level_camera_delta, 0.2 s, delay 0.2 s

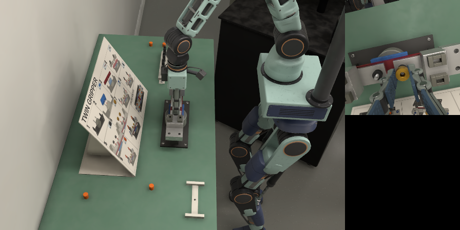R 27 1023 1011, 0 100 0, -1 0 -100, 24. Base. Camera 1144, 1 73 69, 100 -1 0

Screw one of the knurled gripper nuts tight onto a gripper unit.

R500500500500579500492 B500500500
